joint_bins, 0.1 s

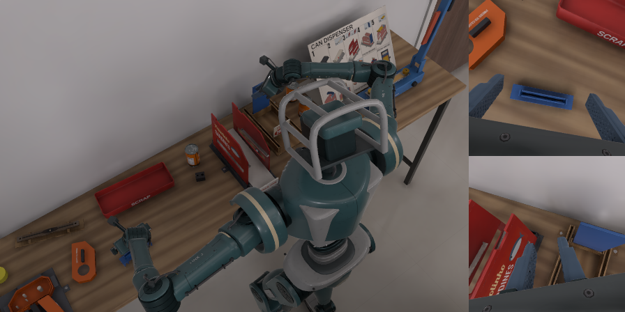R joints 84 51 -83 106 -110 58 28, 560 -154 247, 53 32 -78, 53 -85 1, 30. L joints 62 102 -92 113 -116 33 33, 375 514 110, 51 7 -86, 12 -99 -1, 110. Torso joints 460. Base. Camera -443 569 1582, 50 -30 -82, -56 -83 -4

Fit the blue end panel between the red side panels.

127 127 132 106 155 130 81 73 128 128 128 128 128 128 128 255 128 128 128 128
